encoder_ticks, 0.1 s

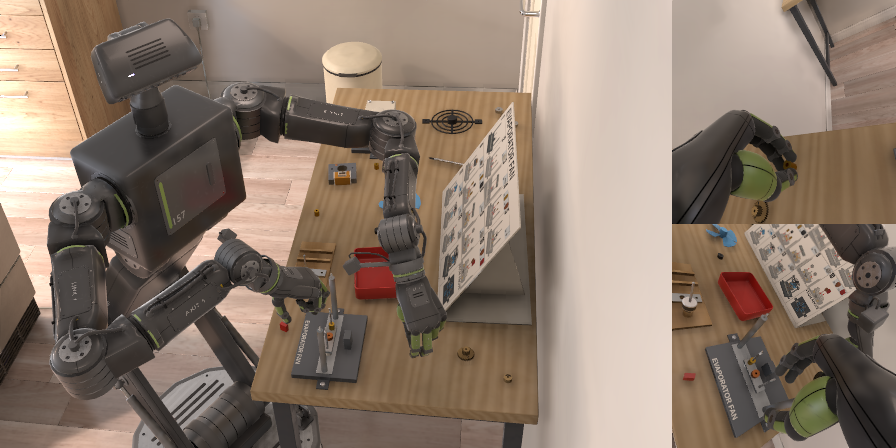R joints 82 42 -79 122 81 -62 12, 391 -32 1010, 0 0 -100, 37 93 0, 38, tips 15 20 125, 24 73 125, 6 73 126, -10 40 66, -21 39 60. L joints 80 32 -86 88 64 -55 30, 580 71 939, 0 0 -100, -85 52 0, 2, tips 15 -39 124, 23 -58 125, 6 -55 125, -10 -43 56, -22 -42 51. Torso joints 436. Base. Camera 1208 -816 2193, -51 56 -65, 78 62 -7
2985,2523,1152,3431,2967,1344,2188,38,15,20,125,24,73,125,6,73,126,-10,40,66,-21,39,60,2959,2414,1067,3052,2774,1425,2393,2,15,-39,124,23,-58,125,6,-55,125,-10,-43,56,-22,-42,51,436,0,0,2048

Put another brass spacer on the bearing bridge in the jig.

2988,2523,1152,3442,2962,1341,2200,38,15,20,125,24,74,125,6,73,125,-10,40,65,-21,39,60,2960,2422,1068,3068,2769,1423,2402,0,15,-47,121,22,-54,123,6,-52,124,-10,-43,56,-22,-42,51,436,-14,6,2048
